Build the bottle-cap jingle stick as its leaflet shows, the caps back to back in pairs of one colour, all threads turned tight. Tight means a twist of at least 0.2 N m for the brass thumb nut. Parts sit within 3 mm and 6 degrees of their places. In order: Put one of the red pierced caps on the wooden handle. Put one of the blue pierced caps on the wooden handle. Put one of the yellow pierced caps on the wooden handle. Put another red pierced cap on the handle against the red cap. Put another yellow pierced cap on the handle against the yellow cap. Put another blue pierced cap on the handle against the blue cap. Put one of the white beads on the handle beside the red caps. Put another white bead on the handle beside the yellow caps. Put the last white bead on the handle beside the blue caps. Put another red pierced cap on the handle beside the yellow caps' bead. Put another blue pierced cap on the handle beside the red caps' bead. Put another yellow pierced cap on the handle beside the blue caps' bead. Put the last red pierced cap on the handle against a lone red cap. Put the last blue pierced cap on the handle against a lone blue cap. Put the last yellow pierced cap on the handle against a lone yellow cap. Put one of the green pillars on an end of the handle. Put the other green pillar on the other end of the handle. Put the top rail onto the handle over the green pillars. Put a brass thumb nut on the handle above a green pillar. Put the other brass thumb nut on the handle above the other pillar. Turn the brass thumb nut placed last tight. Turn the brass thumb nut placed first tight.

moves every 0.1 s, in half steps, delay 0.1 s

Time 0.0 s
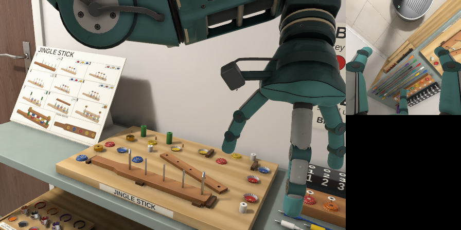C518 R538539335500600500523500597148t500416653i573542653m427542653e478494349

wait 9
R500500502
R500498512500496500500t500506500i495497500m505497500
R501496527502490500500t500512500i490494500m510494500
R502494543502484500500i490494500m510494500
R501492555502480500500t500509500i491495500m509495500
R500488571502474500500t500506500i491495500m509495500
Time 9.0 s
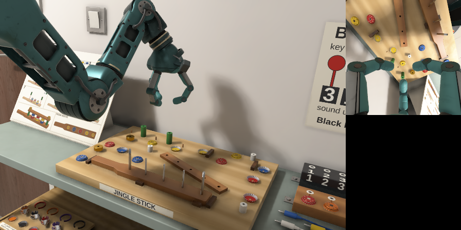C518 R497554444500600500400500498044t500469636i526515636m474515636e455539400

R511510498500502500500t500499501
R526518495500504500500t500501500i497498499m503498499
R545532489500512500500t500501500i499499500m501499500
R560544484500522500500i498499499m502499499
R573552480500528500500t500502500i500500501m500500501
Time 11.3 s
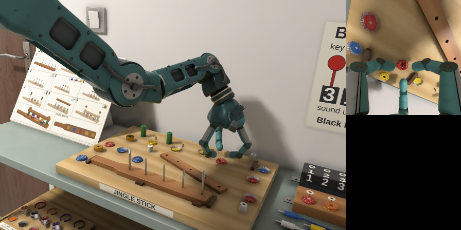C518 R538586434500600500412500547041t500471637i525514637m475514637e475529397

R500512500500500500500
R502512502
R502512500
R500512500
R500512500
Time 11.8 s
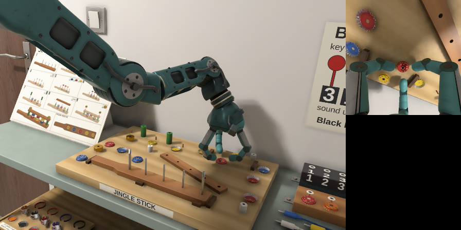C518 R538589434500600500412500548041t500471637i525514637m475514637e475529397

R500512500
R500508500
R500504500
R500504500
R500506500
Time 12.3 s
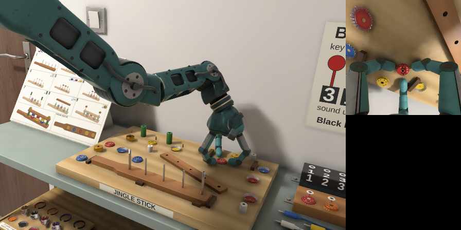C518 R538591434500600500412500548041t500471637i525514637m475514637e475529397

R500506500
R500508500
R500510500
R500500500
hold
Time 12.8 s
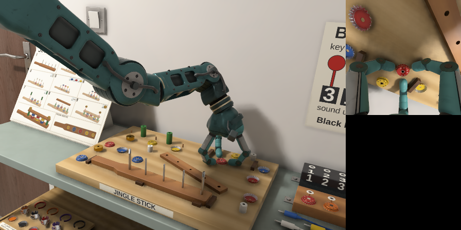C518 R538591434500600500412500547041t500471636i525514636m475514636e475528397

hold
hold
hold
Rm499500500
Rt500503500i497498500m503498500
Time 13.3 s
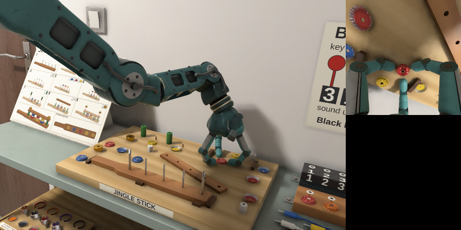C518 R538591434500600500412500548040t500471636i525514636m475514636e475528397

Rt500505500i496498500m504498500
Ri496497500
Rt500504500i496498500m504497500
Rt500503500i496498500m504498500
Rt500503500i496498500m504498500
Rt500503500i496498500m504498500
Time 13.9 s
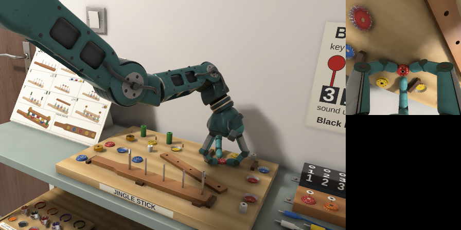C518 R538591434500600500412500547028t500477636i519511636m481511636e475529397

Rt500504500i496498500m504498500
Rt500500499i498499499m502499499
Rt500503497i494496496m506496496
Rt500506495i490494493m510494493
Rt500507495i489494492m511494492
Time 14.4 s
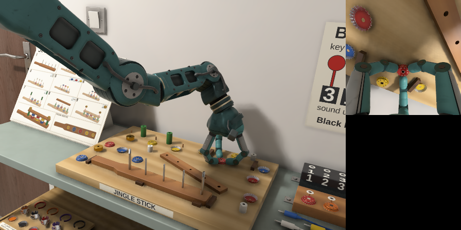C518 R538591434500600500412500547025t500478636i518510637m482510637e475528397

Rt500507496m510494493
hold
R500504500t500506497i491495495
Rm507496496
R500502500
